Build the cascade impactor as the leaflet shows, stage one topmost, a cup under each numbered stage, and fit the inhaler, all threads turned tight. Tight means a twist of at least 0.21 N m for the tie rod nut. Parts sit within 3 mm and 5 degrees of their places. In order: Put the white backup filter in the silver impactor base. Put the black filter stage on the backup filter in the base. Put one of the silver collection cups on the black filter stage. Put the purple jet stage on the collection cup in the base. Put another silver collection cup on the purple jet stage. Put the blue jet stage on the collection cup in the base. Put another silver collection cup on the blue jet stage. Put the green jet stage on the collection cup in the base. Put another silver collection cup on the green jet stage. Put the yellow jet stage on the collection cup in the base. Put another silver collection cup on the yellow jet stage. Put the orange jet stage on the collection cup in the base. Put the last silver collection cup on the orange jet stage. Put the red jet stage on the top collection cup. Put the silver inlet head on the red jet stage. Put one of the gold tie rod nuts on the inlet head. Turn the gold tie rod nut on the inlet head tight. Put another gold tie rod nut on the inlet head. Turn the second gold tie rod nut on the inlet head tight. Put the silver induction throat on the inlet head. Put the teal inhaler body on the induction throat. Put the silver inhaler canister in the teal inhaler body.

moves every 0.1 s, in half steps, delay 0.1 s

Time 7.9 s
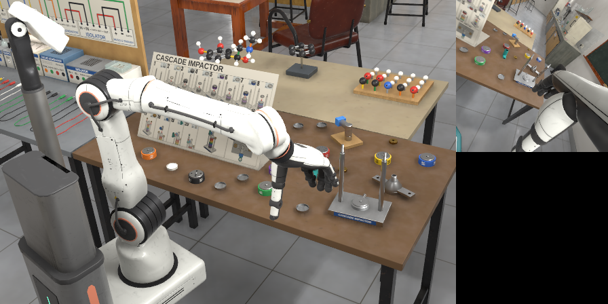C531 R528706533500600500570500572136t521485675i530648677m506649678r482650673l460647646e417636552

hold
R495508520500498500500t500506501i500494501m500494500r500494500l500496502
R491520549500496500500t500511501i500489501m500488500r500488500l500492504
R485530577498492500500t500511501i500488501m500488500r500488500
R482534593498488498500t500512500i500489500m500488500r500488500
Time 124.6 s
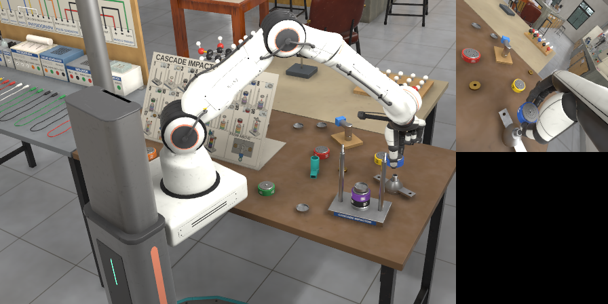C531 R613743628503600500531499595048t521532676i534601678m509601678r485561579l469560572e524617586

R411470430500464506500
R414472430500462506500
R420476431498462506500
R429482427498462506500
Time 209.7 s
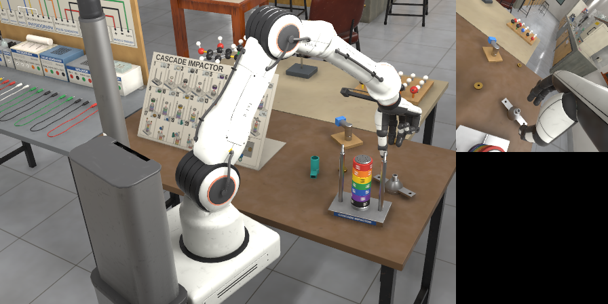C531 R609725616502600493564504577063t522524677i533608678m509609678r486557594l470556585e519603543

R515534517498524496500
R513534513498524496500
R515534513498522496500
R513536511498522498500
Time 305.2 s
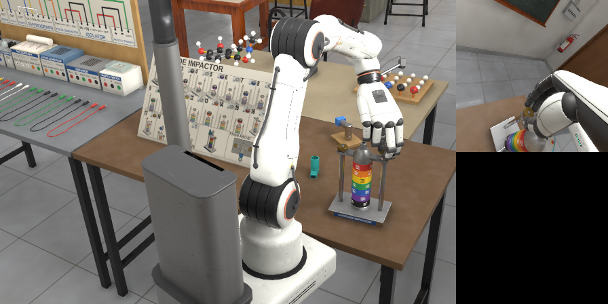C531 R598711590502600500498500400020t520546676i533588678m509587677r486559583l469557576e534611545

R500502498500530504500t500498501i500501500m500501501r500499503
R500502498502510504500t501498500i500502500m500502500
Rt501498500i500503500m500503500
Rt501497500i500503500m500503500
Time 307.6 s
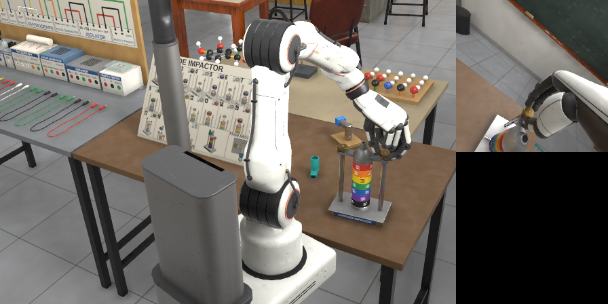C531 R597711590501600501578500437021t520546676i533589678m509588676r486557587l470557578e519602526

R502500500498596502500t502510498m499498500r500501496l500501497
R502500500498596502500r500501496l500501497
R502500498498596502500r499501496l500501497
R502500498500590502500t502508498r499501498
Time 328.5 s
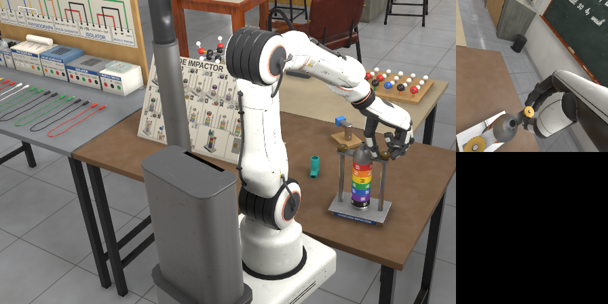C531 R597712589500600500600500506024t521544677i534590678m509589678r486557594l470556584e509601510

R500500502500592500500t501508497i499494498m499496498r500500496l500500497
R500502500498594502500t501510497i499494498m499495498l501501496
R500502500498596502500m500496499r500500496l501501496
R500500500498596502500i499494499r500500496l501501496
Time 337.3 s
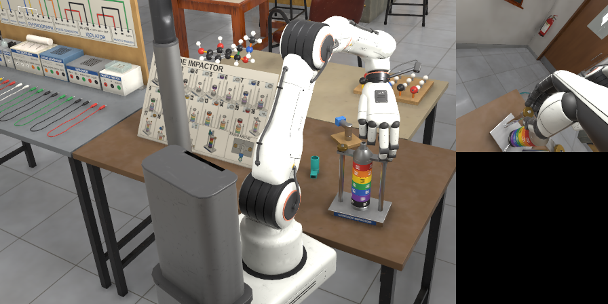C531 R597712590501600500486500401022t520545676i533589678m509588677r486558584l469557576e537612547

Rt501498500i500502500m500502500
Rt501498500i500502500m500502500
R498498498500496500500
R498498496500468500500i500502500m500502500r500499503l500500502
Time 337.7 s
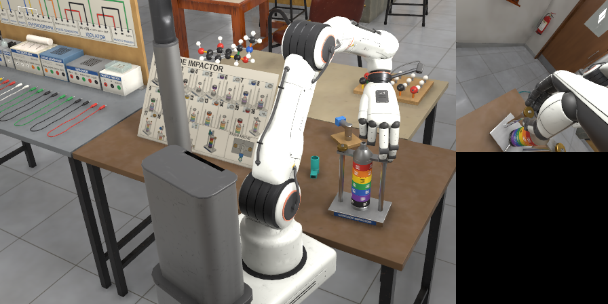C531 R598712590500600500485500401027t520542676i533591678m509590677r486558584l469557576e537612547

R498498496502430500500t501499501i500501500r500498504l501498504
R496498498502408500500m500502501r500498504l501497504
R496496498500406498500r500500503l501498504
R498496498500404498500t500499500r500500503
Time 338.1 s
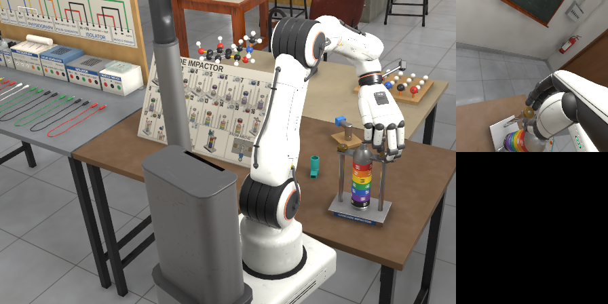C531 R598712590500600500545500411030t521541677i533593678m509592678r486556589l470554580e527606538

R498496498502404498500r500500503l501500502
R498496496502406498500r500500503l500500502
R496498496502406498500t500502500i500498500m500498500r499501503l500501503
R496498496502404498500t500502500i500499500m500499500
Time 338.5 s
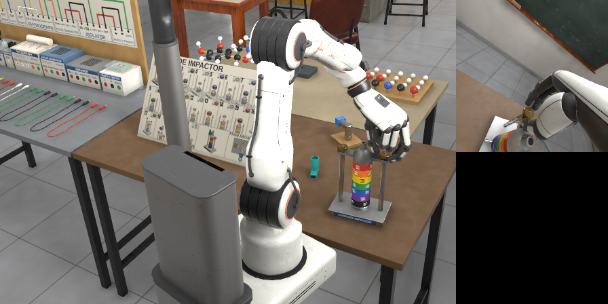C531 R597712590499600500589500455031t521540677i533593678m509592678r486556592l470554583e515602519

R498498496502406498500t500505499i500497499m500498499r500501500l500501500
R498496496502432498500t501509498i500495499m499496499r500500496l501501496
R498496496502470498500t501511497i499494498m499495498
R500498498502520498500i499495499r500500496l501501496
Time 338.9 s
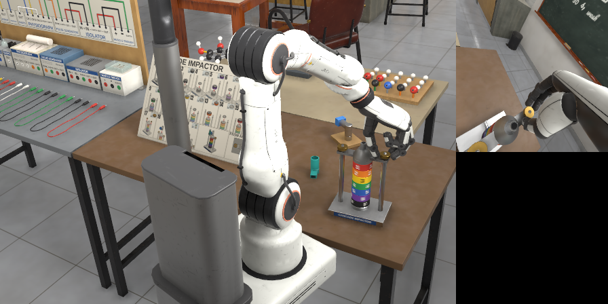C531 R597712589499600499599501511022t522546676i534590678m509589677r486557591l470556582e507601508

R500500500502564500500i499494499m500497499r500500496l501501496
R500498502500588500500r500500496
R502498500498596500500r500501496l500501497
R502500500498596500500t501508498i499494498r500501496l500501497
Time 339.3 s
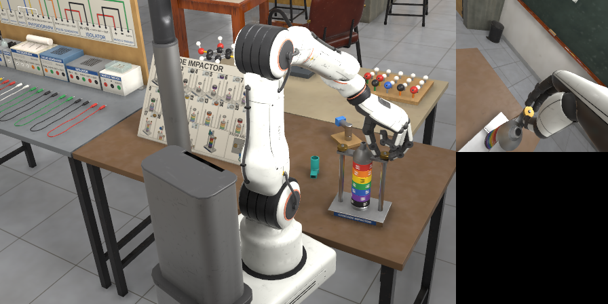C531 R597712590500600501593500463020t521547676i534590678m508587677r486557586l470557577e516602521

R502500500498594500500t501509498r500501496l500501497
R502500500498594502500
R502500500498596504500r499501497l500501497
R502500498500596502500
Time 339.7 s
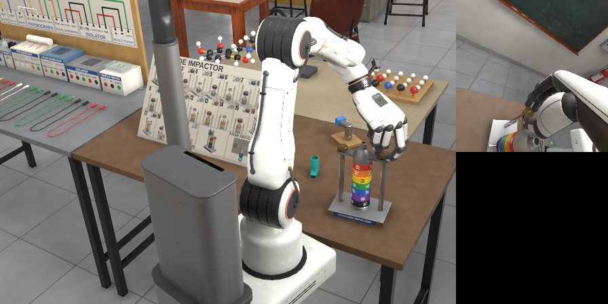C531 R597712590501600501546500411020t520546676i534589678m509587677r486558582l470558574e528607539

R502500498500594502500
R502500498500570502500t501504499i500498500m500499500l500500501
R502500498500538502500t501500500i500501500m500501500r501500501
R500500496500486502500t501499500
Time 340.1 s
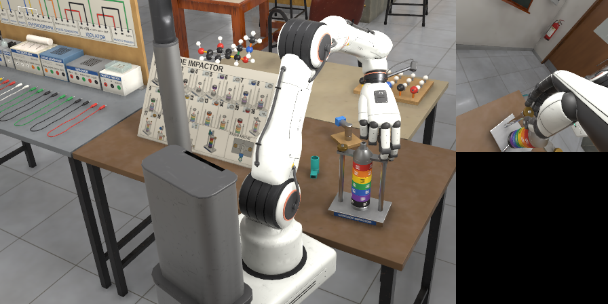C531 R598712590501600500487500401021t519546676i534589678m509588677r486559581l469559573e537612547

R498500496500436502500t501498500i500502500m500502500l501499501
R496498498500410500500t501498500i500502500m500502500
R498498498500406500500
R498498496500404500500t500499500
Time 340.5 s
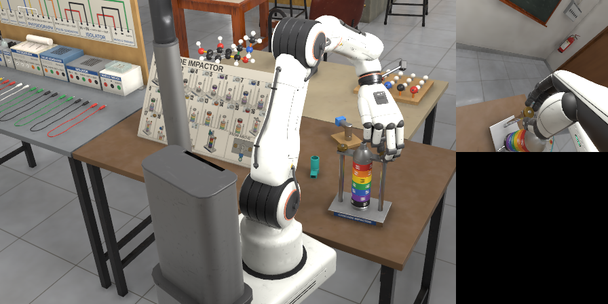C531 R597712590500600500536500407026t520543676i534591678m509590677r487559582l469558574e527606538

R498496496502406498500
R496496496502406498500
R496496496502404500500t501500500m500501501r499499507l501498506
R498496496502406500500t501499500m500502501r499498512l501497511
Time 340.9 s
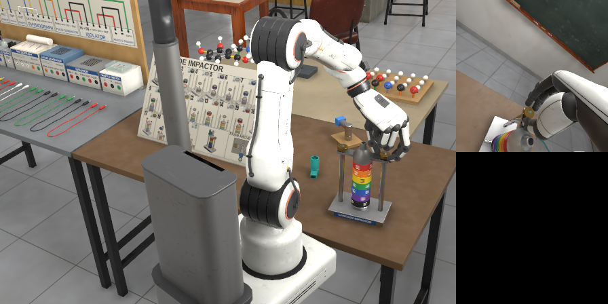C531 R597712590499600499589500454027t521543676i534592678m509590677r487559582l469558574e515602520

R500496496502406498500t501503500i500498500m500500501r499499510l501498508
R498496498504432496500t500502500i500497500m500498500r500500506l500500505
R500496498504466498500t500501500i500499500m500499500
R500498498502514498500t500504499i499498499m500498499r500500498l500500499
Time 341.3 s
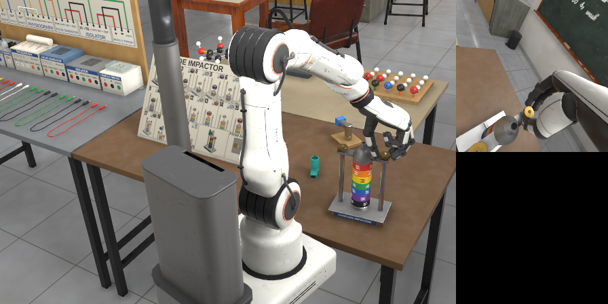C531 R597712590500600499599500511024t522544676i534590678m509590678r486557593l470556584e507601508

R500500498502560500500t501508498i499496498m500496498r500500496l501500496
R500500502500586500500t501509498r500500496l501501496
R502500502500596500500i499495499m500497499r500500496l501501496
R502500502498596500500r500500496l501501496
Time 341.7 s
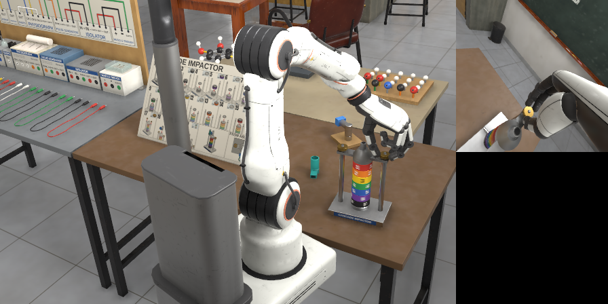C531 R597712590500600501594500465021t520546676i533589677m509587676r486557590l470556581e515602520

R502500502498594500500r500501496
R502500502498598502500t503509498i500496499m500498500r500501496l500501497
R504500500498598502500r500501496l500501497
R504500500498596502500r500501496l500501497
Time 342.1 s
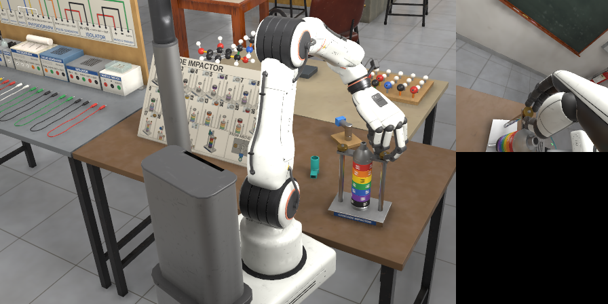C531 R597712590501600501539500408020t520546676i534589677m509587677r486558584l470558576e527606538

R504500498500594502500
R504500498500574502500t501504499i500498500m500499500r500500499
R502500498500540502500t500499500i500501500m500500499r500499502l500500502
R502500496500518502500m500501500
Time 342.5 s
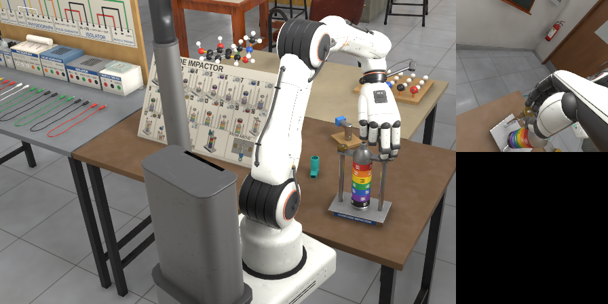C531 R597712590501600500489500401021t519546676i534589678m509587677r486558582l470558574e537612547

Rt501498500i500502500m500502500r500500502
Rt501498500i500502500m500502500
Ri500501500m500502500
hold
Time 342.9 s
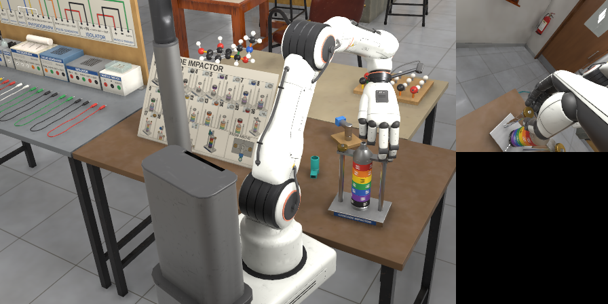C531 R598712590500600500485500401027t520542676i534591678m509590677r487558584l469558576e538613547

hold
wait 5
R498498498500494500500
R498498498502460500500
R498498498502424500500
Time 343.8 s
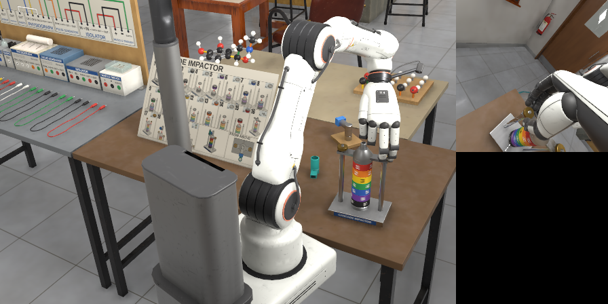C531 R598712590500600500490500400027t520542676i534591678m509590677r487558584l469558576e535611546

R496498496500408500500t501499500m500501500r500499503l500499502
R496498498500404498500i500501500m500502500
R498496498500404498500t501498501m500502501l500499502
R498496496502402498500r499500503l500500502
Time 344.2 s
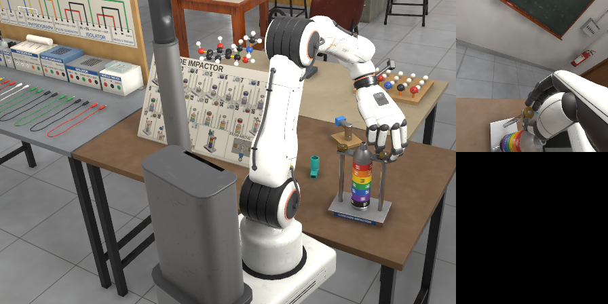C531 R597712590500600500556500417028t521542676i534591678m509591677r487557587l469557578e523604533

R498496496502406498500l500500502
R496498496502404498500t500503500i500499500m500498500r499500506l501498506
R498498496502404498500t500505500i500496501m500495500
R498498496502412498500l501499504
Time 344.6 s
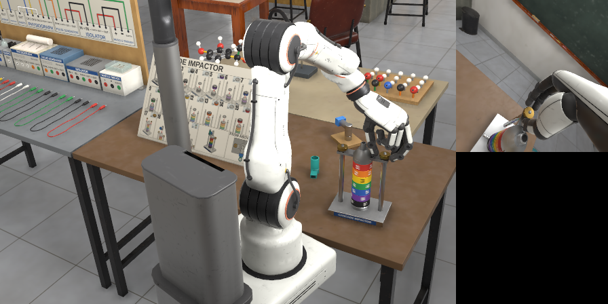C531 R597712590499600500599501485026t521543677i534591678m509590678r486556593l470555584e512601514

R498498496502440498500t500501500i500499500m501500500
Rt500503499m500500499r500501499l500500499
R500498498502528498500t500507498i499498499m500498499r500501496l501500496
R500498500502570500500i499497499r500500496
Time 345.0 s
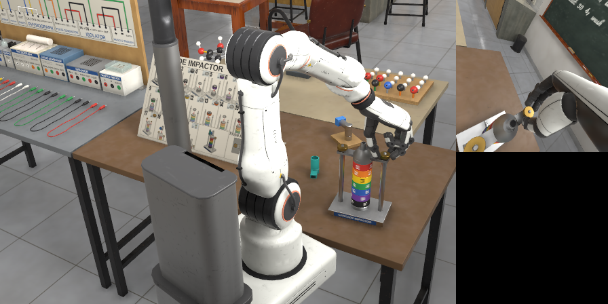C531 R597712589500600500600500509023t522545677i534591678m509589677r486557593l470555584e509601509

R500498502500592500500t501504499m500499500r500500496l501501496
R502500502498596500500t502505499m500499499r500500496l501501496
R502500504498594500500t503506498m500498499r500501496
R502500502498596502500t503508498i500497499r500501496l501501497
